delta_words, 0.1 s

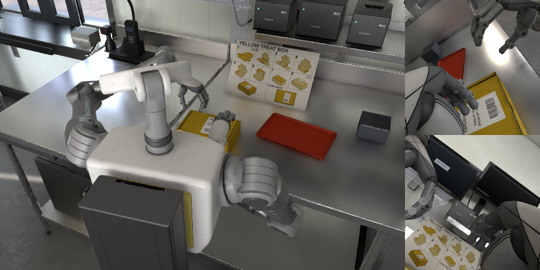R 72 801 1059, 32 53 79, 20 -85 49, 53, tips 13 16 134, 25 86 135, 7 86 135, -11 86 131. L -51 798 1193, 0 100 -2, -98 1 21, 53, tips 13 -16 134, 25 -86 135, 6 -86 136, -11 -86 132. Base. Camera 973, -1 62 78, 100 1 0

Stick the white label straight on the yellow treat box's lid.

R left 1 close 1t500500500i500499500m500500500r500499500 L left 26 up 8 away 14 tipaway 0 open 1t500500500i500500500m500500500r500500500 B500500500
